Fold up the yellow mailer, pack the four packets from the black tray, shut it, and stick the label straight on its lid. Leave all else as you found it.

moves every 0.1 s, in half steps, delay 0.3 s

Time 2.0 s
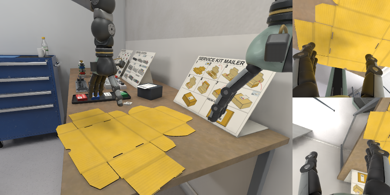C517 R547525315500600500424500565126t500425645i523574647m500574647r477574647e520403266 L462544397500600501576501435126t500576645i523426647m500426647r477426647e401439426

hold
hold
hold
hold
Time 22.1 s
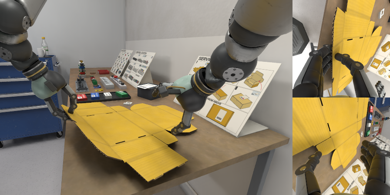C517 R518543366462565566474424560105t500437645i523561647m500561647r477561647e520460255 L437549382540585533566448554000t500492639i523479651m500478650r477478650e417439410

R549498493548516537500 L506464506496500505500
R546524497544514533500
R529562507529508523500
R510590522513502511500
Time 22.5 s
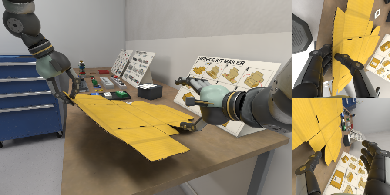C517 R530537363458525587503404529105t500437645i523561647m500561647r477561647e517468249 L440536384535589529568454557000t500491639i523479651m500478650r477478650e407425417

R482572546505490504500
R458538565501478502500 L496504500
R446512576500472500500 L491526496504500495500
R445504574499472498500 L485552490507500492500
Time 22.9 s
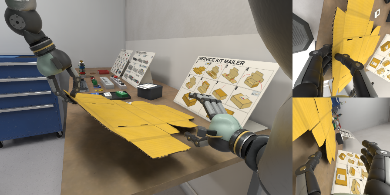C517 R536550366459504591517402512105t500437645i523561647m500561647r477561647e512490260 L440536384535589529569455557000t500492639i523479651m500478650r477478650e405424419

R447500573499470498500 L484562488507500492500
R449500569499470498500e482514611 L486562487507500492500
R463498548500480500500e483512580 L485558490507500492500
R480496518e491506533 L489552492505500493500i500512497r500508499
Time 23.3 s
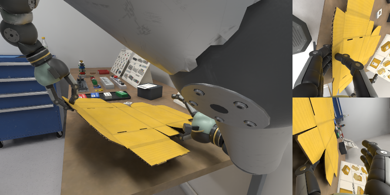C517 R525553381441503581514402514106t500437645i523561647m500561647r477561647e512496279 L438544383538587531567451555000t500492639i523479651m500478650r477478650e410430416

Re496504509 L492548493506500494500r500507500e518562483
L492546493504500495500
L494530497503500498500
Li500513497r500507500
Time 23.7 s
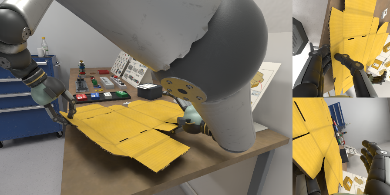C517 R519553389432503573513402516106t500437645i523561647m500561647r477561647e509498294 L437556381543583535564445554000t500491639i523477652m500478650r477479651e419444408

L495500498
hold
Rt500501500 L496500497501502502500
R497498499
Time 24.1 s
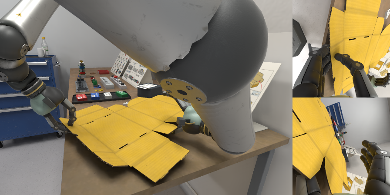C517 R519553389432503573513402516106t500437645i523561647m500561647r477561647e509498294 L436562381544582536563443553000t500492639i523477652m500478650r477479652e421453405

hold
hold
hold
L495498498
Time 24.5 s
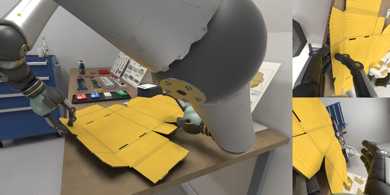C517 R519553389432503573513402516105t500438645i523561647m500561647r477561647e509498294 L436562381544582536563443552000t500492639i523477652m500478650r477480653e421453405

R496496500 L491498500
hold
hold
hold
R499496514499496498500
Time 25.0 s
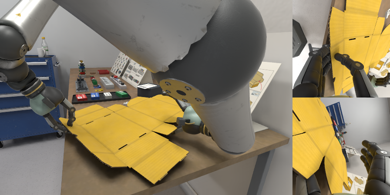C517 R519553389432503573513402516105t500438645i523561647m500561647r477561647e509498294 L436562381544582536563443552000t500491639i523477652m500478650r477479653e421453405

R499498528499492498500
R497498536499490498500
R495498532500490500500
R495494519
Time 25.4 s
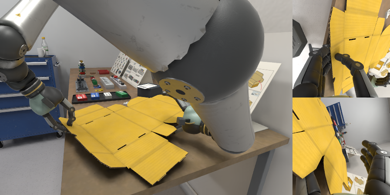C517 R519553390431503573512402516105t500437645i523561647m500561647r477561647e509498296 L435562381544582536563443552000t500492639i523477652m500478650r477480653e421453405

hold
hold
hold
R495496498
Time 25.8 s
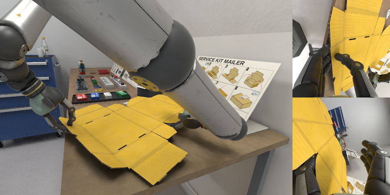C517 R519554397427503568512402517105t500437645i523561647m500561647r477561647e501501314 L435562381544582536563443552000t500492639i523478652m500478650r477480653e421453405

hold
L496500500500500500500t500494495i500506498m500506498r500503499
Rt500500501 Lt500501500i500501500m500501500r500501500
Li500499500m500499500r500499500
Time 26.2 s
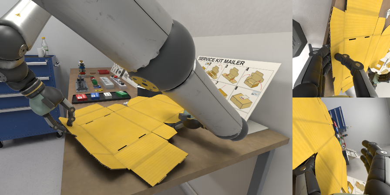C517 R520554396427503568512402517105t500437645i523561647m500561647r477561647e501501313 L435562381544582537563443552000t500491639i523477652m500478650r477479653e422453405

hold
Lt500501500i500499500m500499500r500498500
L497498499t500502500i500500499m500499499r500499499
Rt500500499 Lt500514504i500504497m500501498r500503497
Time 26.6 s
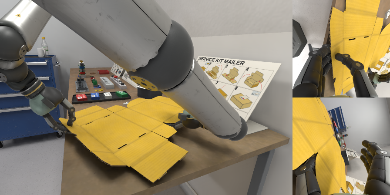C517 R519554397427503568512402517106t500437645i523561647m500561647r477561647e501501314 L435562381544582537563443552000t500493639i523476652m500477651r477479653e422453405

Lt500521505i500504495m500500497r500504495
Lt500523506i500502496m500498498r500502496
Rt500501500 Lt500519503i500497497m500494498r500497497
Lt500517503i500494499m500493499r500495498
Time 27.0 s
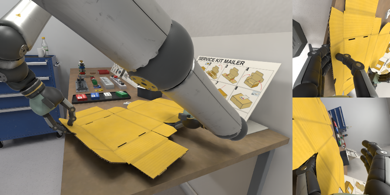C517 R519554397427503568512402517106t500437645i523561647m500561647r477561647e501501314 L435562381544582536563443552001t500496640i523476651m500476650r477479652e422453405

Lt500509499m500496499
Li500498500m500499500
Rt500502500 Lm500502500r500499500
Lm500503500
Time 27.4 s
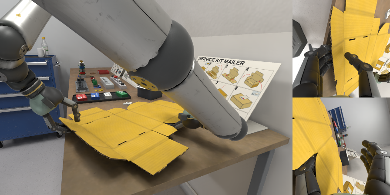C517 R519554397427503568512402517106t500436645i523561647m500561647r477561647e501501314 L435562381544582537563443552030t500520647i523476647m500473647r477480647e422453405

Lm500503500
Lm500503500
Lm500503500
Lm500503500
Lm500503500
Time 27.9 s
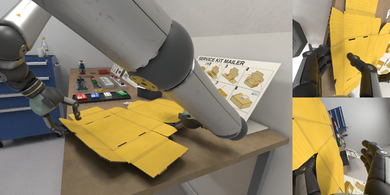C517 R519554397427503568512402517105t500438645i523561647m500561647r477561647e501501314 L435562381544582537563443552032t500524645i523474647m500474647r477477647e422453405

hold
Rt500500501
Li500501500
Li500502500
Li500503500
L495496498498500501500i500503500
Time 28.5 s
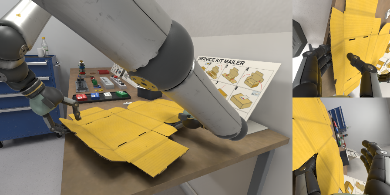C517 R520554397427503568512402517105t500438645i523561647m500561647r477561647e501501314 L435562381544582537563443552029t500524645i523474647m500477647r477477647e422453405

Rt500501500 L489488492492496507500
L485478485488494511500
L483474482485494515500
L483476482486494517500
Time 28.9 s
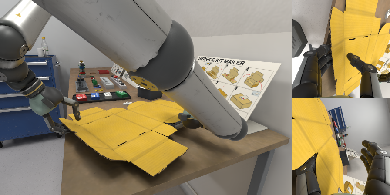C517 R520554397427503568512402517106t500437645i523561647m500561647r477561647e501501314 L435562381544582536563443553028t500524645i523476647m500478647r477477647e421452405

L483476482485494515500
L484476484487496514500
L491484491491498509500
hold
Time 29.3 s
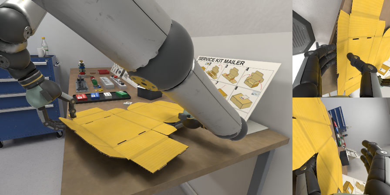C517 R519554397427503568512402517106t500437645i523561647m500561647r477561647e501501314 L432557378533590530566455560028t500524645i523477647m500478647r477477647e417446412

hold
hold
hold
Rt500501500
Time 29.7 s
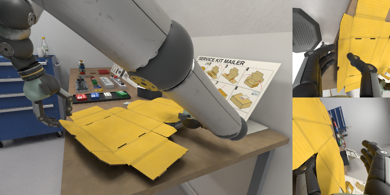C517 R519554397427503568512402517105t500437645i523561647m500561647r477561647e501501314 L430554376526593525568464564028t500524645i523477647m500478647r477477647e413442416

Rt500501499
L507486501501502497500t500497500i500503500m500504500r500503500
L530460504503506496500t500495500i500505500m500506500r500505500
L556452505506508494500i500505500r500505500
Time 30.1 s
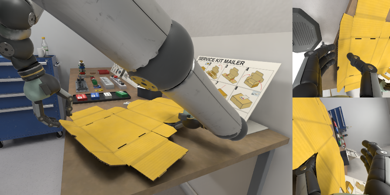C517 R519554397427503568512402517105t500437645i523561647m500561647r477561647e501501314 L430554376526593525568464564028t500524645i523477647m500478647r477477647e413442416

L582476500509510491500t500495500i500505500m500506500r500505500
L597506494511510487500t500495500i500505500m500506500r500505500
Rt500500501 L603518491510510485500t500495500i500505500m500506500r500505500e530518467
L597526489508510486500t500495500i500505500m500506500r500505500
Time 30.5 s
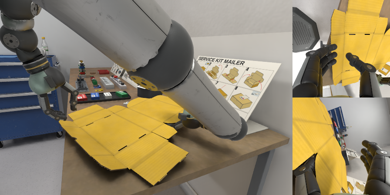C517 R519554397427503568512402517105t500438644i523561647m500561647r477561647e501501314 L437548376529592526569461561020t500521645i523481647m500482647r477481647e412437416

L584538487506510490500t500495500i500505500m500506500r500505500e518550483
L574550484503510496500t500495500i500505500m500506500r500505500e507574496
L561556482499510498500t500495500i500505500m500505500r500505500e496588505
L549558484499510498500t500495500i500506500r500505500e493584504
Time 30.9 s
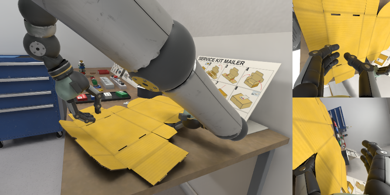C517 R520554397427503568512402517106t500437645i523561647m500561647r477561647e501501313 L459551375539587530569451553009t500515645i523487647m500489647r477487647e418440409

L528554489499508498500t500495500i500505500r500505500e489572501
L513548490t500497499i500502499m500503499r500502499e489560501
L503542494499504498500t500488494i500506497m500508496r500506497
L498532497t500491496i500503498m500505498r500504498
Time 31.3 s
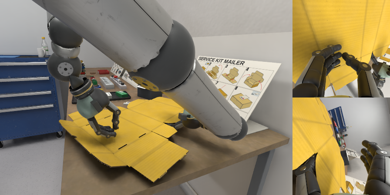C517 R520554397427503568512402517106t500437645i523561647m500561647r477561647e501501313 L473563371542586528572450548000t500510645i523492647m500494647r477492647e419457408

L499524498t500496498i500499501m500500501r500500501
Lt500496498m500498501
Rt500504501 Lt500496498m500497502
R497496502498500501500
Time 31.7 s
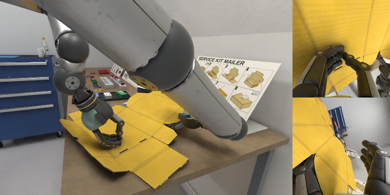C517 R519554396427503568511402517108t500435645i523561647m500561647r477561647e501501313 L475570370543586527573449545000t500510645i523499644m500498645r477498644e418465408

Rt500505501 Lm500496502
Lt500496498
Rt500505501 Lm500495502
Rt500505501e506492499 Lr500496502
